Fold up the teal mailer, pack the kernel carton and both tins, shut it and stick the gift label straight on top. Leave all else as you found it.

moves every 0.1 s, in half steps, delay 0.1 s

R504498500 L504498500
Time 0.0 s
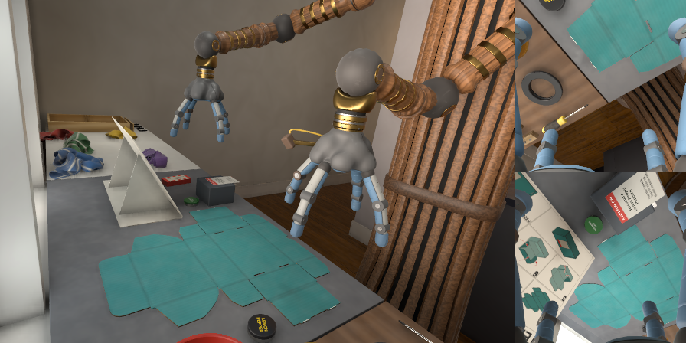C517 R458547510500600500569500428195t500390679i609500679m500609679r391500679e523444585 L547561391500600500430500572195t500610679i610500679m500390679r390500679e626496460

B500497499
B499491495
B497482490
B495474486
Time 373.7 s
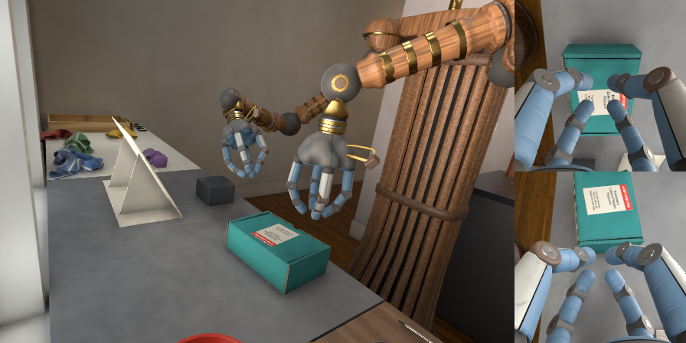C517 R503567473534570437409542497025t500478679i522500679m500522679r477500679e544542595 L543566410497600498493498400032t500526678i526500679m500474679r474500679e639450396

R502528450500494492500 L470524528500498500500t500513501i513500500m500487501r487500500
R502532444500494492500 L466528528t500509500m500490500e452532526
R502528444498494492500 L466526530500498500500t500504500e452530528
R504528446498494492500 L468524532500498500500m500498500r498500500e458528528
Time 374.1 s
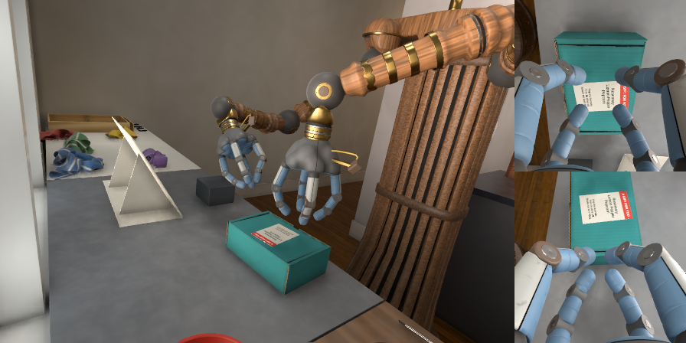C517 R503572463541567439412548493025t500478679i522500679m500522679r477500679e541539586 L537571415498600498494498400056t500538679i538500679m500463679r462500679e632454400

R504528448500494492500 L468522532498496502500
R504528448500496494500 L468524534
R506534450500496494500 L468528532500498500500
R512544460 L470532526500498500500
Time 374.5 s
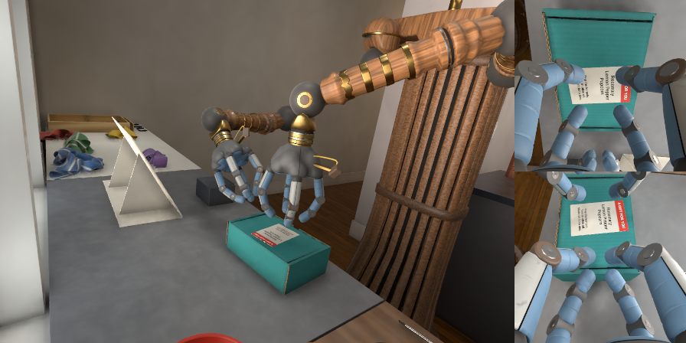C517 R504580450550564441417554488025t500478679i522500679m500522679r477500679e539534572 L529578423498600498497498400059t500539679i540500679m500460679r460500679e624459406

R514542472500500500500 L478536522e466538528
R508530490 L488542514e474538524
R504516500 L498544508e484540516
R504512502 L502536504e490532512
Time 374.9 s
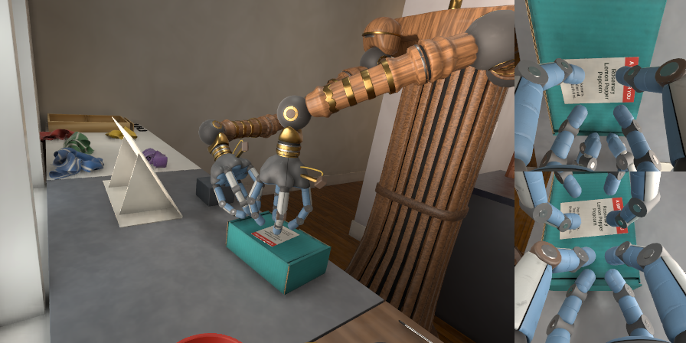C517 R505588445551563441418555488025t500478679i522500679m500522679r477500679e540532563 L524587427499600498497498400059t500539679i540500679m500460679r460500679e618466411

R504508502500500500500 L504522500
Rr500501500 L502512498
L502510500
Rm498501501r499502500
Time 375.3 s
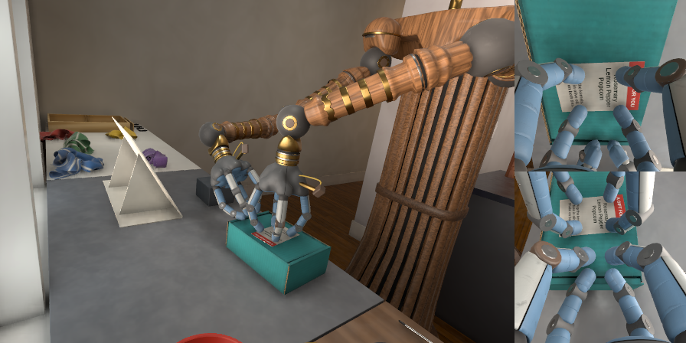C517 R505589445551563441418555487024t500478679i522500679m501521678r479499679e540532563 L524591427498600498497498400059t500539679i540500679m500460679r461500679e617470412

hold
Rm498502501r498502501 L502510500500504500500
L504510500500506500500
Rm497502501 L504510500500506500500
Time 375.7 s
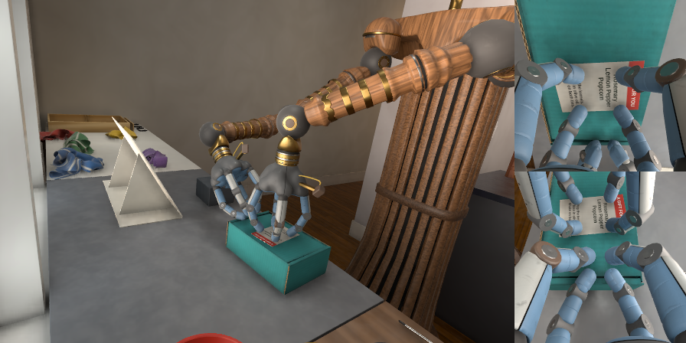C517 R505589445551563441417555488023t500478679i522500679m501521679r479499678e540532563 L524591427498600498496498400059t500539679i540500679m500460679r461500678e617471412

Rm497503501r497502501 L504510500500508500500t500501501m501500500
Rr497503501 L504510500500508500500r499499501
L504510500500508502500
L504508500500508500500t500502501
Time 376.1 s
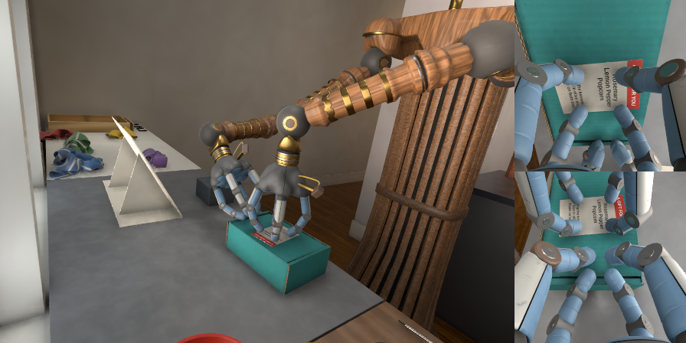C517 R505589445551563441418555488023t500478679i522500679m501521678r479499678e540532563 L524591427498600498491498400058t500538679i539499679m499461679r461501678e617471412

Rm497503501 L502508500500508500500r499498501
Li500502501m501499501
Rm497504501r497503502 Lt500503501
L504510502i500503501r498498501
Lr498498501
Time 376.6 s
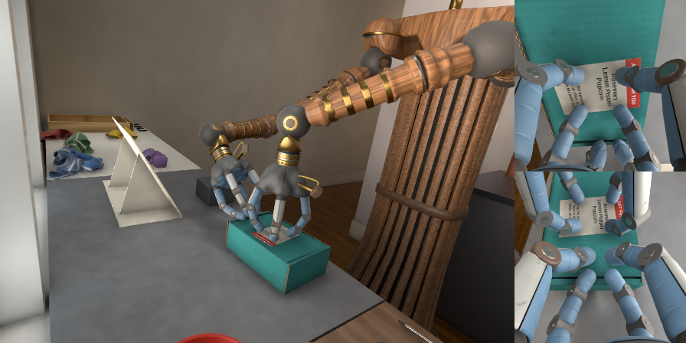C517 R505589445551563441418555488024t500478679i522500679m500522678r479500679e540532563 L524591427498600498488498401058t500539679i539499679m500461679r461501679e617471412

Rm497504502
R502502500r496503501
R500496502t500495500i506500500m497510502r490503501 L504502500t500507501i506503501m501493501r493498501
R496482508t500489500i511500500m497517502r483503501 L504486500t500514500i513503500m501486500r485497500
R492468516t500485500i516500500m498524501r476502500 L510468498t500521500i521502500m501479500r478498500e506480494
R492460522t500483500i518500500m499528499r472501499e486488516 L524454496t500517499i519499499m500481499r481501499
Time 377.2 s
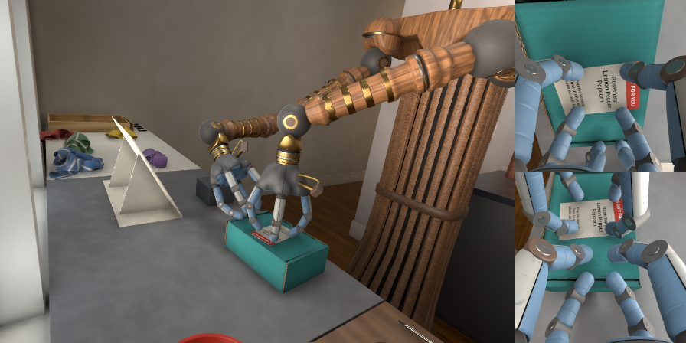C517 R504587446551563441418555488041t500471679i528500679m498531680r469502679e540532563 L524589427498600498487498401077t500549679i547502679m501453679r452498679e617470411

R498458536502502504500t500487500i514500500m502513499r482499499e486498532 L546450492500498500500i513498500m499488500r489502500
R506458558508504506500m502502499r496498500e492510556 L568456484t500503500i505498500m499495500
R510454572512506508500r505498500 L580458478502498498500
R512458578512506508500m501496500 L586462477e560464460
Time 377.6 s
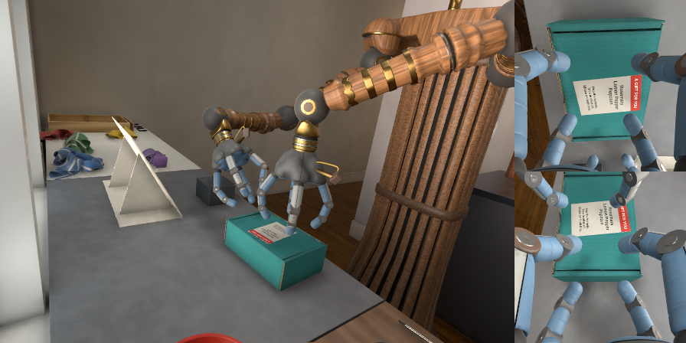C517 R504579453548566442416553491073t500456679i543500679m499549679r448502678e538533574 L533581425497600498488497401105t500563679i562501679m500438679r438500679e625460404

R512460578512506508500r504499500 L584462477502498498500e560464464
R512462578514506508500 L584464475502498498500e562462468
R512462578514506508500 L584464477502498496500e566464470
R512460578514506508500 L584462477502498496500e564464474
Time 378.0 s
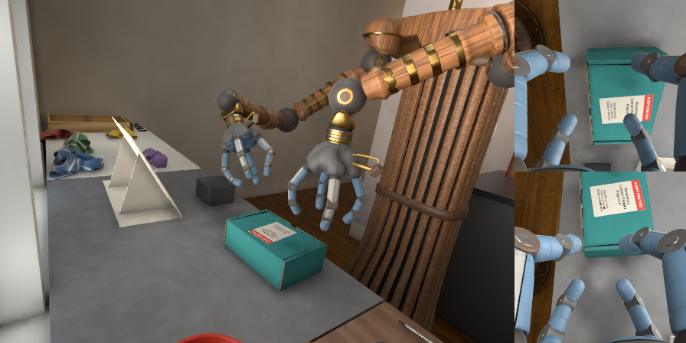C517 R506571470539574446412547501070t500455679i544500679m500545679r455500679e540538591 L551573420498600498489498401104t500562679i562500679m500438679r438500679e640449396

R512458580514506508500 L584462477502496498500e564464478
R512460580514506506500 L586462475e568466480
R512462578514506506500 L586462477502498496500
R510460578514506508500 L584462477e584496473
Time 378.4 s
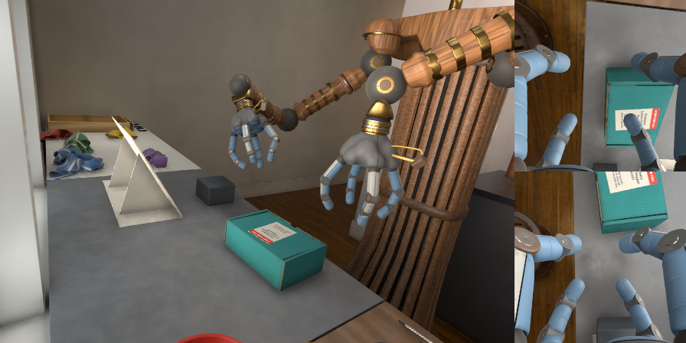C517 R508561489530582452409540512070t500455679i544500679m500545679r455500679e542539604 L571563414498600499492499400104t500562679i562500679m500438679r438500679e656439390

R508468564512504506500 L568470482502498498500e572508478
R504482532 L536486490e532510490
hold
R498502500
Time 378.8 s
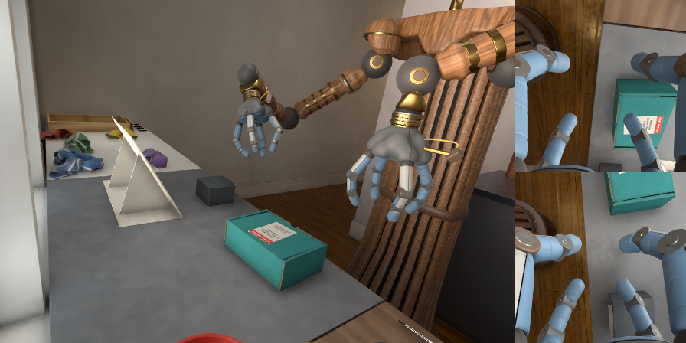C517 R510556500525586456408535517070t500455679i544500679m500545679r455500679e543538611 L583558411499600500493500400104t500562679i562500679m500438679r438500679e671437386

hold
hold
hold
L504496502
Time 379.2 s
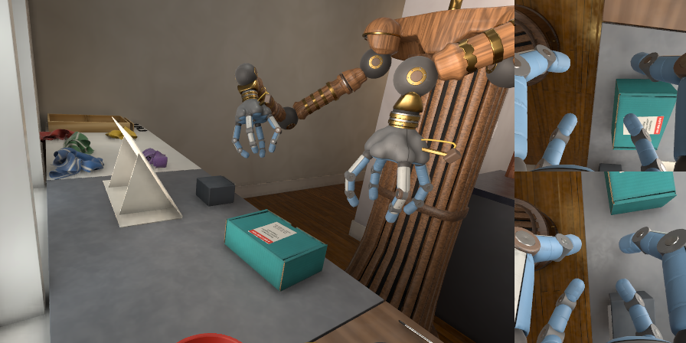C517 R509556500526586457408536516070t500455679i544500679m500545679r455500679e542538611 L582559411500600500493500400104t500562679i562500679m500438679r438500679e671437386

hold
hold
hold
R502498502
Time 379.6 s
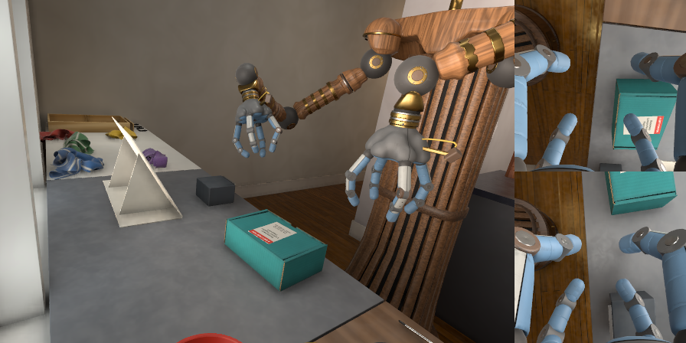C517 R509556500526586457408536516070t500455679i544500679m500545679r455500679e542538611 L582558411500600500493500400104t500562679i562500679m500438679r438500679e671437386

hold
hold
hold
L502498502
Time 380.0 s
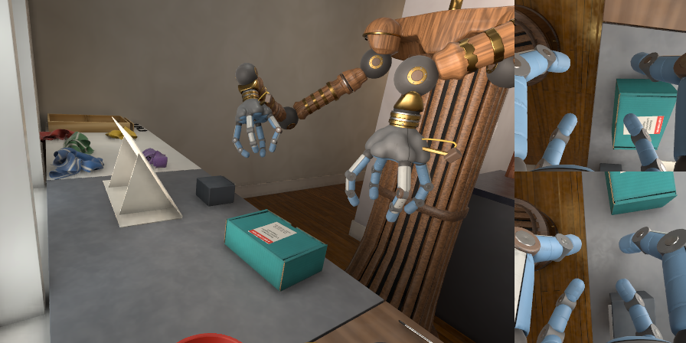C517 R509556500526586457408536516070t500455679i544500679m500545679r455500679e542538611 L582558411500600500493500400104t500562679i562500679m500438679r438500679e671437386

hold
hold
hold
hold
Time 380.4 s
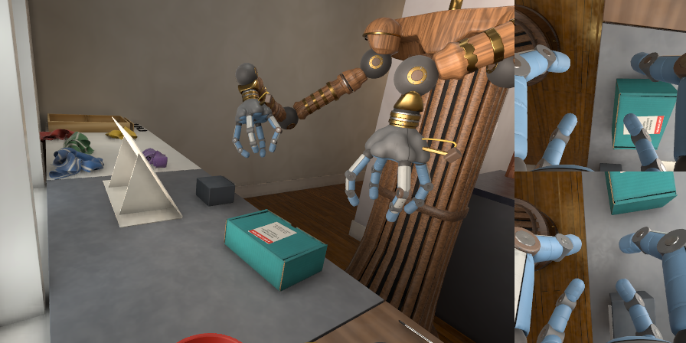C517 R509556500526586457408536516070t500455679i544500679m500545679r455500679e542538611 L582558411500600500493500400104t500562679i562500679m500438679r438500679e671437386

hold
hold
hold
hold
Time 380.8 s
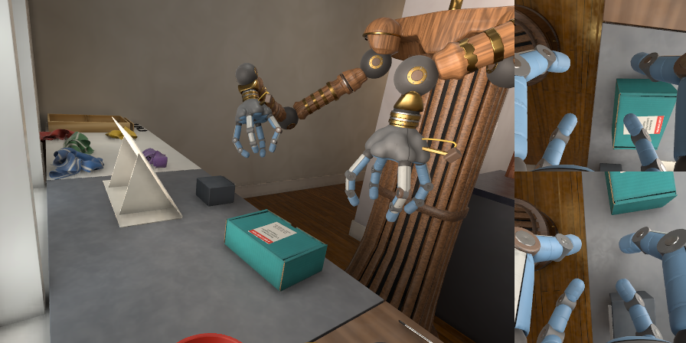C517 R509556500526586457408536516070t500455679i544500679m500545679r455500679e542538611 L582558411500600500493500400104t500562679i562500679m500438679r438500679e671437386

done
